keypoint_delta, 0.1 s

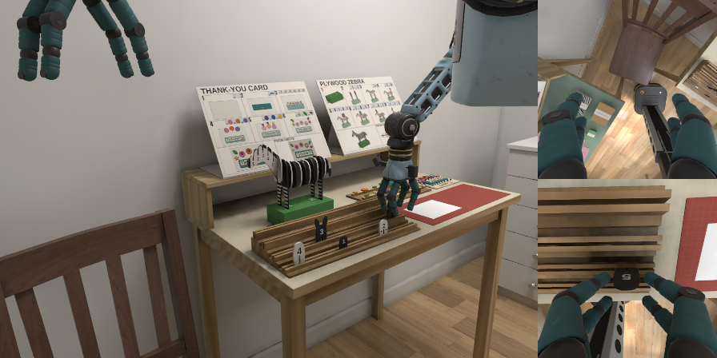R 338 359 975, 0 100 0, 85 0 52, 42, tips 19 -29 131, 19 29 131, -19 29 131, -19 -29 131. L -205 -20 458, 0 100 0, 45 0 89, 112, tips 19 66 131, 19 -66 131, -19 -66 131, -19 66 131. Base. Camera 427, -1 26 96, 100 4 0

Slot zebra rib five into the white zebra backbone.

R500505500495500498503500502t500499500i500502500m500501500r500499500 L500500500 B500500500
